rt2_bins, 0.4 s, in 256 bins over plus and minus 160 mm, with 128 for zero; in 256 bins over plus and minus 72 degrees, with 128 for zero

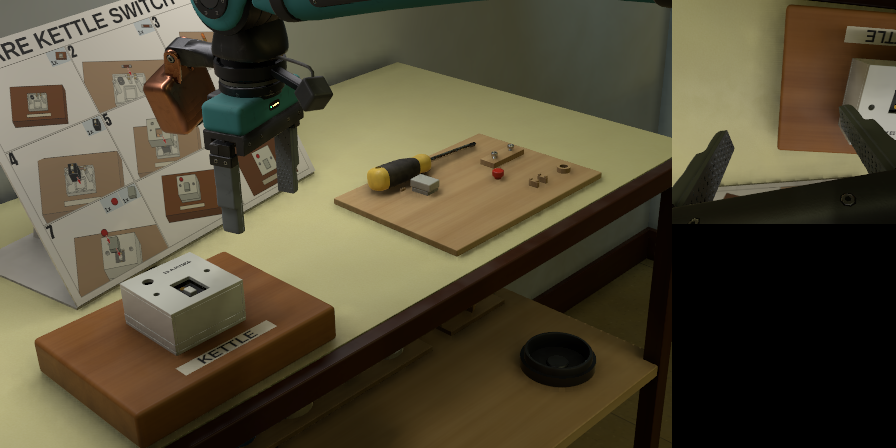R 657 39 128, 0 1 -100, -27 96 1, 93. Camera -66 643 577, 64 -62 -46, -72 -70 -5

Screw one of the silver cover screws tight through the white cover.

0 132 57 120 128 129 156 40
